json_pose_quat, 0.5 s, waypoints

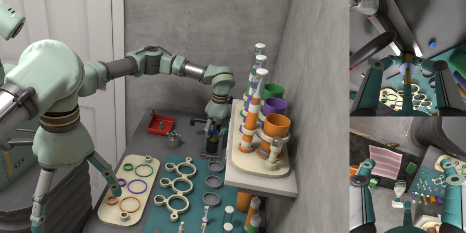R 361 -162 396, 0 0 -100, 0 100 0, 142, tips 0 -82 147, 71 41 147, -71 41 147. L 457 575 93, 0 0 -100, 99 16 0, 26, tips 0 21 146, 18 -9 146, -19 -12 146. Base. Camera 669 -507 841, -28 80 -53, 93 37 7
{"right": {"position": [0.361, -0.162, 0.396], "rotation": [0.002, -0.001, -1.000, 0.000], "gripper": 0.142, "thumb": [0.000, -0.082, 0.147], "index": [0.071, 0.041, 0.147], "middle": [-0.071, 0.041, 0.147]}, "left": {"position": [0.457, 0.575, 0.093], "rotation": [0.001, -0.647, -0.762, -0.001], "gripper": 0.026, "thumb": [0.000, 0.021, 0.146], "index": [0.018, -0.009, 0.146], "middle": [-0.019, -0.012, 0.146]}, "base": [0.000, 0.000, 0.000]}

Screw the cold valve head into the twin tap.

{"right": {"position": [0.360, -0.162, 0.396], "rotation": [0.001, -0.001, -1.000, 0.000]}, "left": {"position": [0.456, 0.573, 0.093], "rotation": [-0.002, -0.972, -0.237, 0.001], "gripper": 0.011, "thumb": [0.000, 0.000, 0.136], "index": [-0.007, 0.002, 0.131], "middle": [0.006, 0.004, 0.130]}}
